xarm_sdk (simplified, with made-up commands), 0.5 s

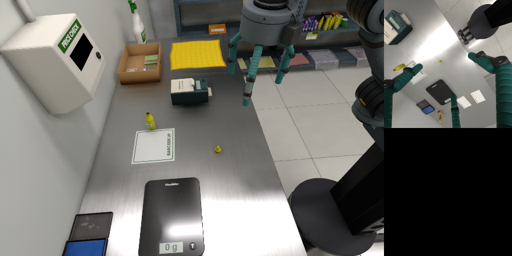R 587 -25 273, 3 -3 -100, -99 -10 -3, 128. Base. Camera 743 420 632, 1 -66 -75, -100 6 -6
arm.set_servo_cartesian([586.8, -25.3, 272.9, -178.2, -1.8, -84.1])
arm.set_gripper_position(850)
base.move(0.0, 0.0, 0.0)

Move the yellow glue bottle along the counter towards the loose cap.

arm.set_servo_cartesian([586.9, -25.3, 272.7, -178.2, -1.8, -84.1])
base.move(102.1, 0.0, 0.0)
